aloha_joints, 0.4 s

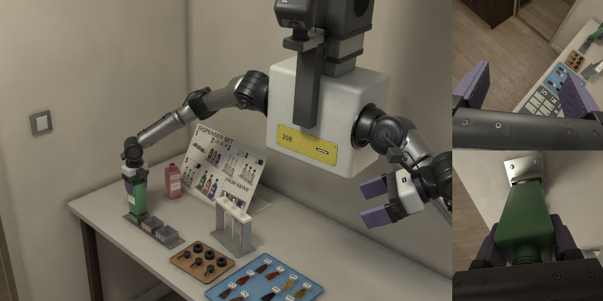R joints -41 57 20 67 75 -58 -123, 136 -740 161, 0 0 -100, -100 6 0, 56. L joints 21 58 23 125 -70 88 -14, 389 354 687, 43 -75 -51, -86 -51 3, 94. Torso joints 672. Base. Camera 1307 767 1313, -66 -59 -46, -67 75 1
[0.363, 1.009, 0.405, 2.175, -1.224, 1.538, -0.249, 1.00, -0.709, 0.993, 0.351, 1.162, 1.302, -1.020, -2.141, 0.59, 0.672, 0.000, 0.000, 0.000]

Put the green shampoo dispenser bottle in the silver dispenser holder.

[0.366, 1.010, 0.404, 2.172, -1.223, 1.538, -0.250, 1.00, -0.611, 0.963, 0.278, 1.077, 1.281, -0.988, -2.186, 0.55, 0.672, 0.000, 0.000, 0.000]
